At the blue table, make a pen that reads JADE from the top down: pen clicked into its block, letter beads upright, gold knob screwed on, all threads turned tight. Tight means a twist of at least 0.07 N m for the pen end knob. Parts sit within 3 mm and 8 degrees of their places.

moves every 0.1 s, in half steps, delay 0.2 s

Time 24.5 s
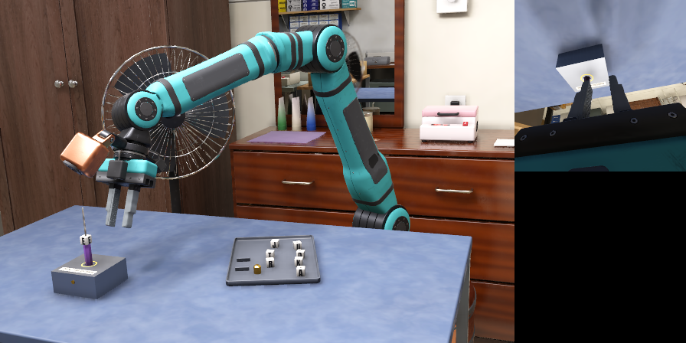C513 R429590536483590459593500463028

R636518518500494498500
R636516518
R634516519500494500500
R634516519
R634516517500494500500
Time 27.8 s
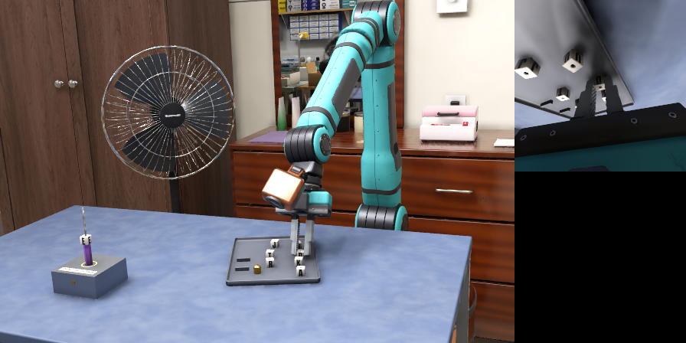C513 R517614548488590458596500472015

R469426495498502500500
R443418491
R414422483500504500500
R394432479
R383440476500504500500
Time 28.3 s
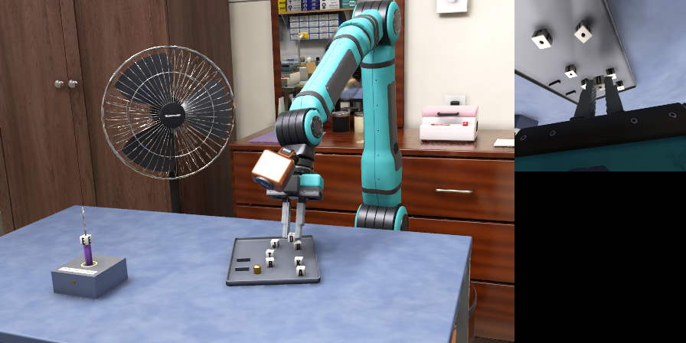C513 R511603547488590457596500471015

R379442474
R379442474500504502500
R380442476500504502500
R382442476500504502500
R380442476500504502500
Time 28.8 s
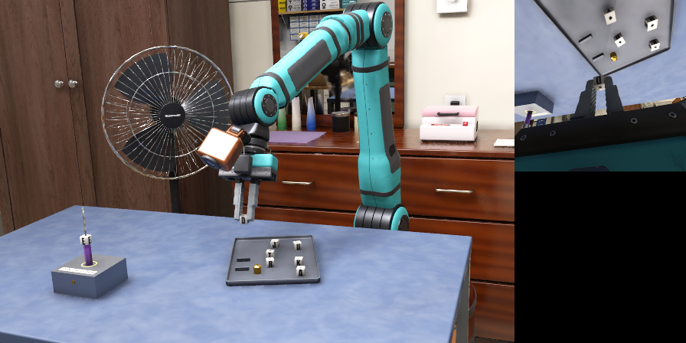C513 R486590541487590458595499469015

R380442476500504502500
R379442474498504500500
R380444476498504500500
R379446474498504500500
R377452474500504502500
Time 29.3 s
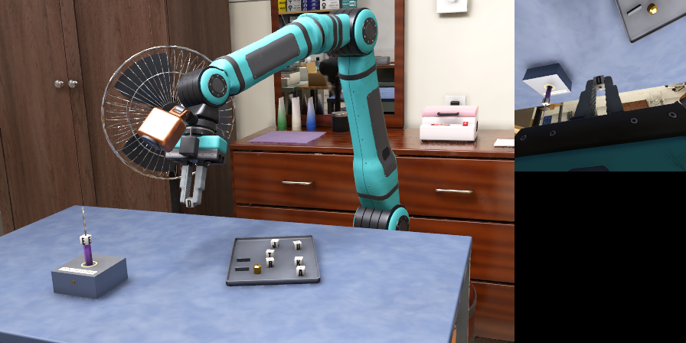C513 R458578535486590459594499466015

R375458475500504502500
R371468475500504502500
R371476475500504500500
R373486475498504500500
R381494474498504502500
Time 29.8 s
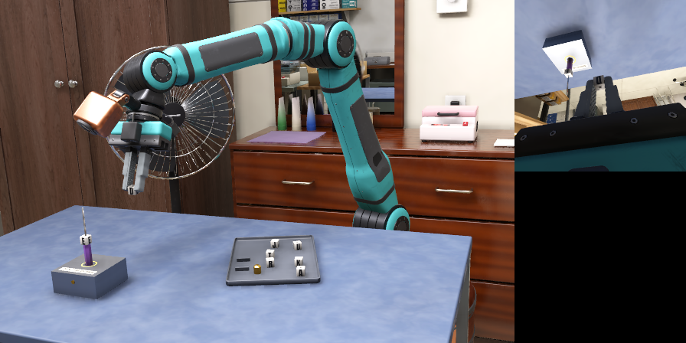C513 R431570530485590460593499464015

R408510482498504502500
R441520489
R471518494
hold
R498502502
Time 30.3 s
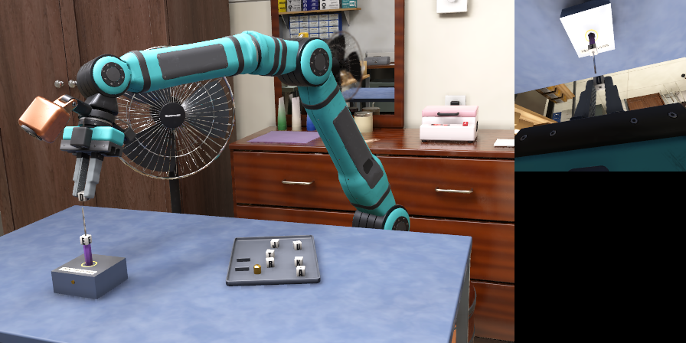C513 R414572526484590459592499462015

hold
hold
hold
R502500502
R502506504
R502512504
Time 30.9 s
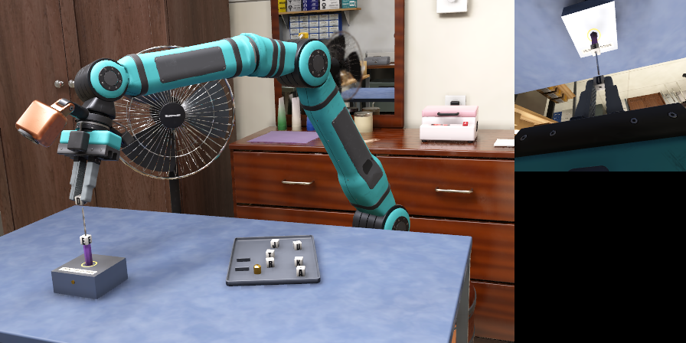C513 R413573526483590459592500461015

R502516504
R502512502
hold
hold
hold
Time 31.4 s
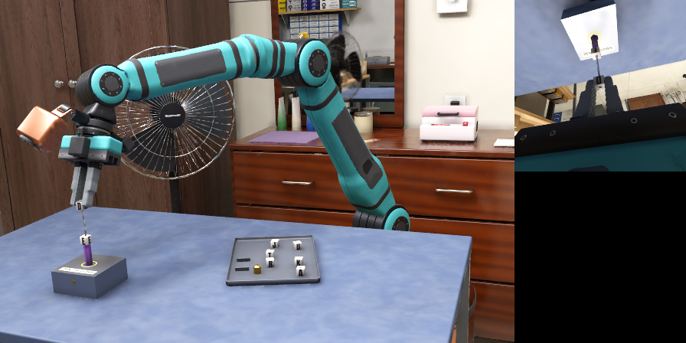C513 R413576526483590459592500462015

hold
R500512502
R500528502
R500546502
R502552502
R502550502
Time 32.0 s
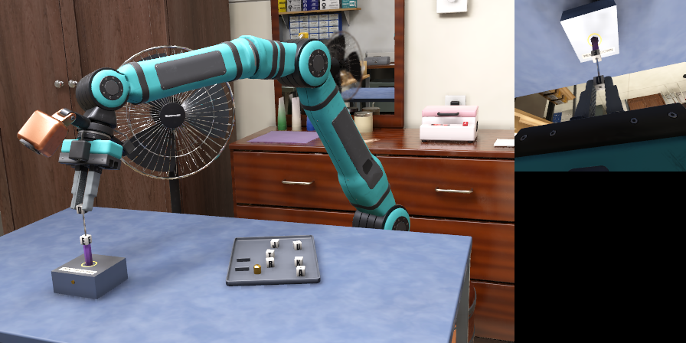C513 R413580526483590459592500462015

R502544502
R502526502
R502512502500500500513
hold
hold
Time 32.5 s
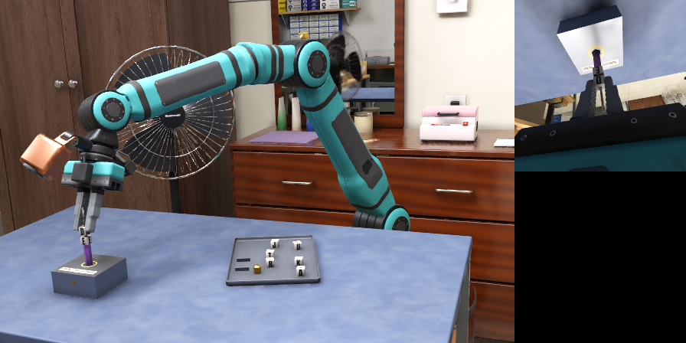C513 R413589526483590459592500461015

hold
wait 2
R510490521
R524484540
R552482550500498500500
R582488547500496500500
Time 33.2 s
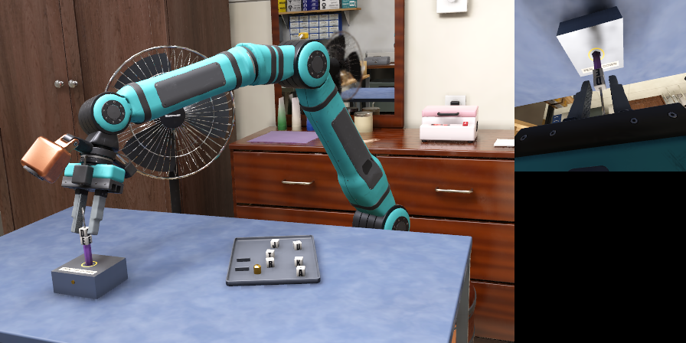C513 R413589526484590459592500462028

R609502527500494500500
R623512507500492500500
R630518493500492500500
R633520486500492500500
R634520488500492500500
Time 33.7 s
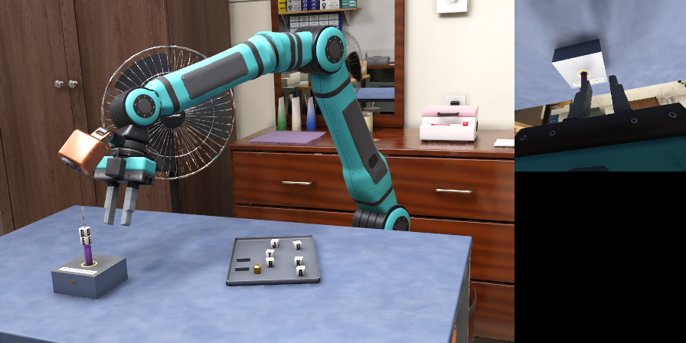C513 R429589533484590459593500464028

R634520488500492500500
R634520488500490500500
R631518487500490498500
R631520487500490498500
R631520487498492498500
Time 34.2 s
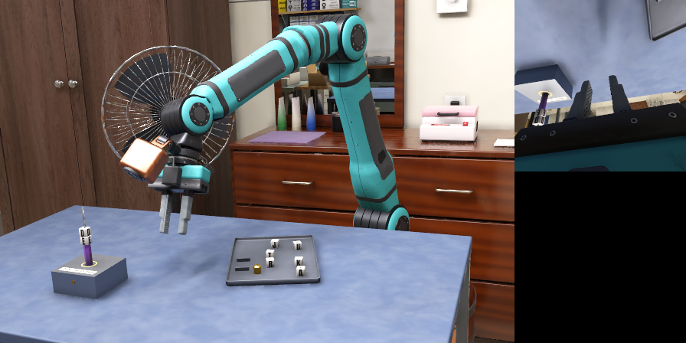C513 R457594530486590458595500470028

R633520486498492500500
R634520488498492500500
R632522491500492500500
R630526493500492498500
R626528493500492498500
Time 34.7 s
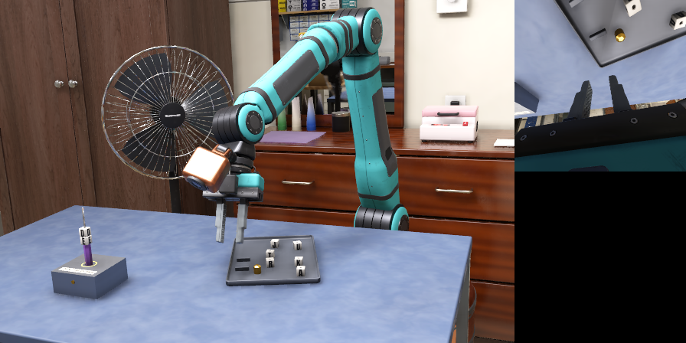C513 R484598527489589456597500476028

R620530496500492498500
R598526498500494500500
R574520502
R544510502
hold
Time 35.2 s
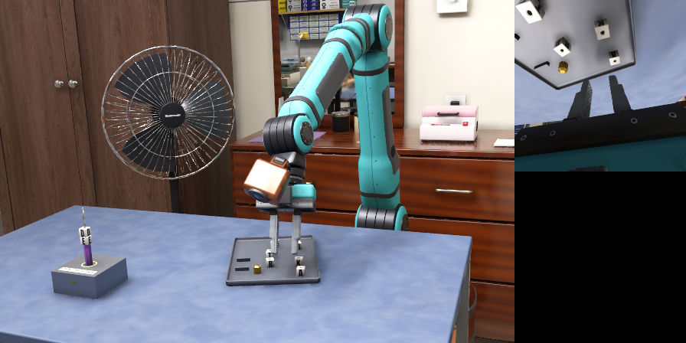C513 R510605525491589456598500481028

R508500501
hold
hold
R502512502
R502528502
R502540500
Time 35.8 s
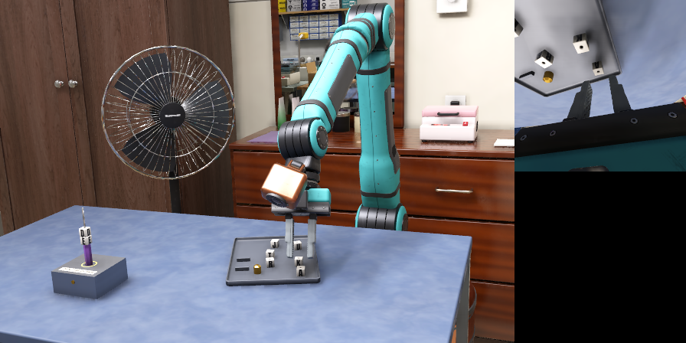C513 R515607525492589456598500482028

R502538500
R502526502
hold
hold
R502498502498500500472
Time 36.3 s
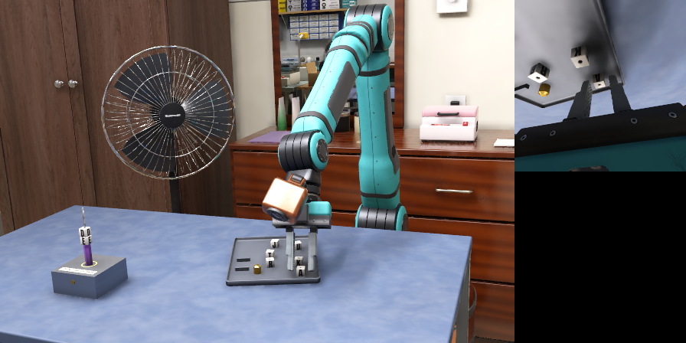C513 R515614525492589456598500481028

hold
hold
R500496502500500500500
hold
hold
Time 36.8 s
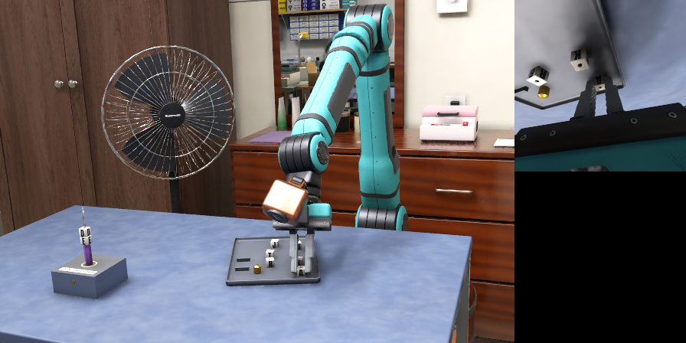C513 R515614525492589455598500482015

hold
R498472502
R492448503
R464422503500502500500
R434412502500504500500
R402418500500506500500
R384426500500508500500
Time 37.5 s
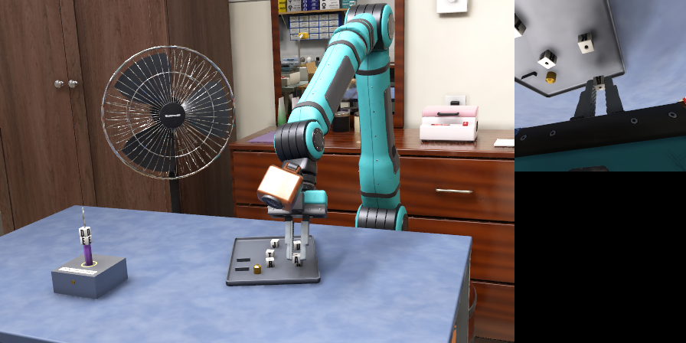C513 R512606525492589456598500481015

R374434501500508500500
R372436503500508502500
R370438503500508502500
R370436503500508502500
R370436503500510502500
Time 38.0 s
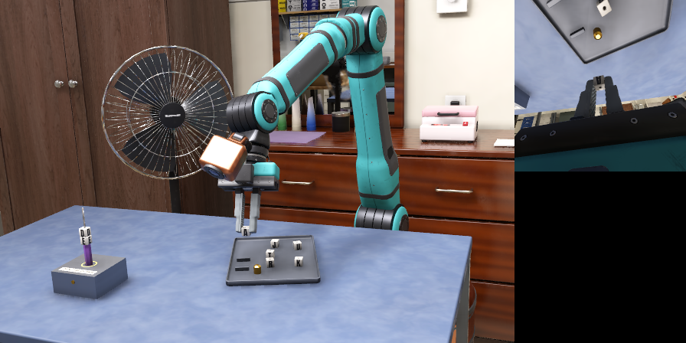C513 R487591525490589456597499476015

R370436501498510502500
R370438501498508502500
R370440501500508500500
R368444503500508500500
R366450504500508502500
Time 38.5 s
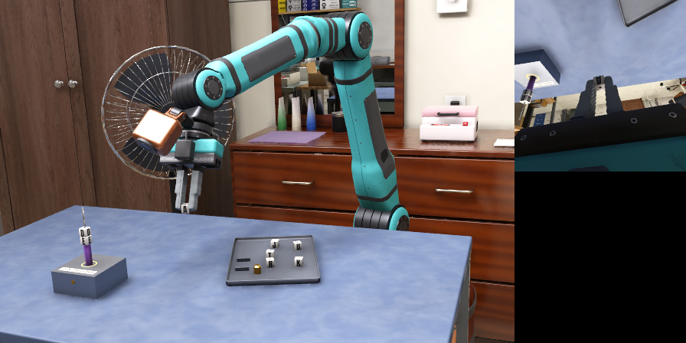C513 R459579525487589457595499470015

R362460504500508502500
R362470502500508502500
R362480502498508502500
R370490503498508502500
R398508503
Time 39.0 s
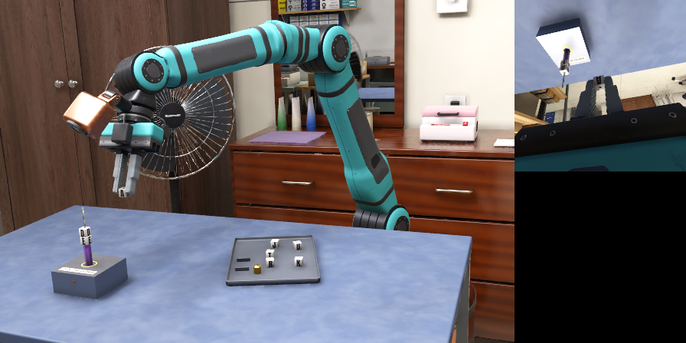C513 R431570526485590458594499465015

R430522502500504500500
R464520501
hold
hold
hold
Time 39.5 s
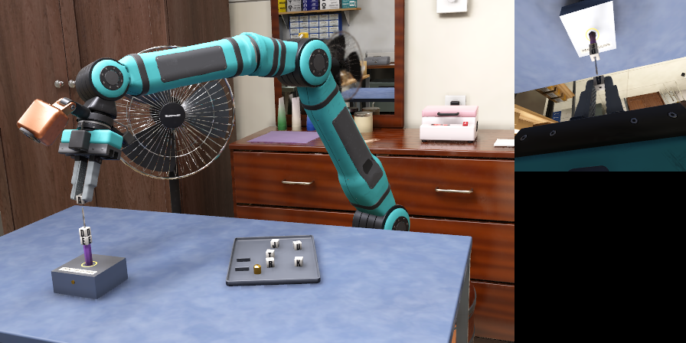C513 R413573525483589458592499462015

hold
R502502502
R502506504
R502512504
R502516504
R502512502
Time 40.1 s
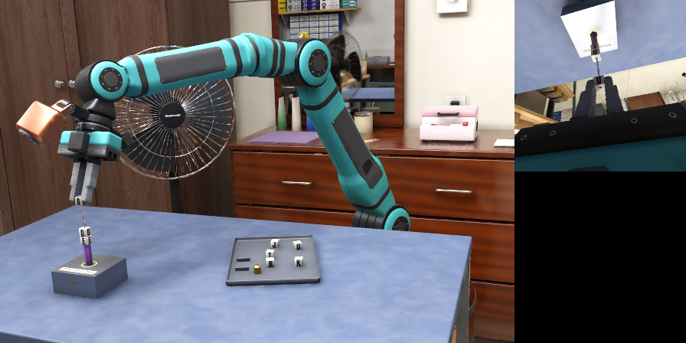C513 R413574526483589458592499462015

hold
hold
hold
R502516502
R502534502
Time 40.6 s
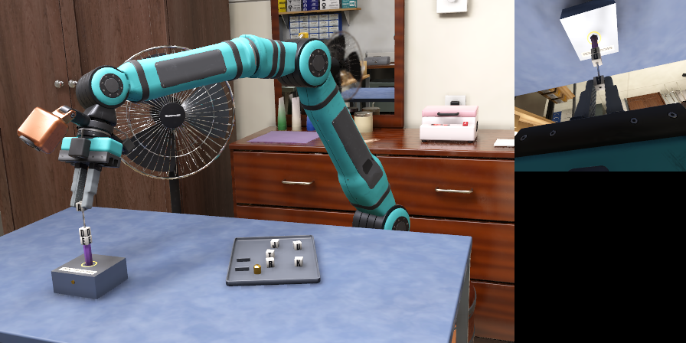C513 R413576526483589458592499462015

R500546502
R500544502
R502530502
R502514502500500502513
hold
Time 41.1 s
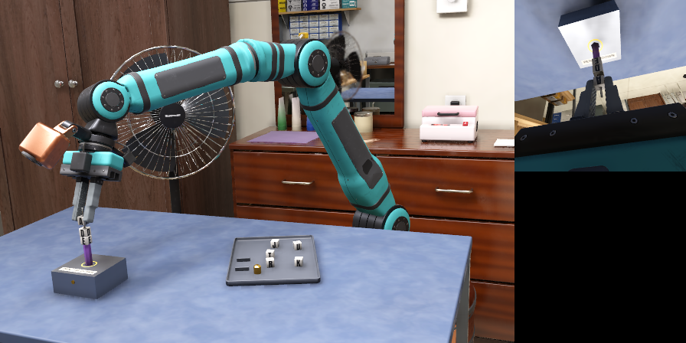C513 R413584526483589458592499462015

hold
hold
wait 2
R512490523
R526484544
R554484566
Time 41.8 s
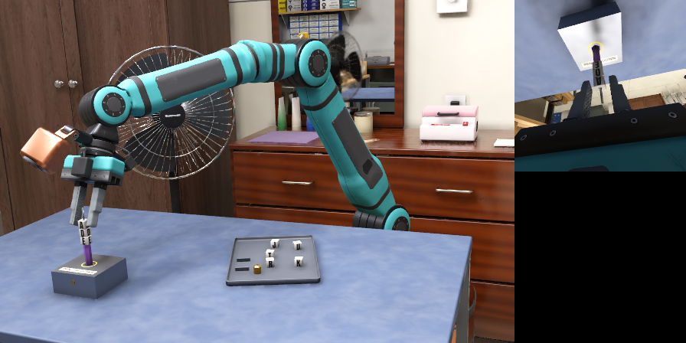C513 R413586526483589459592500462028

R581492573
R606508567500498500500
R621520558500496500500
R629528549
R631530547502496498500
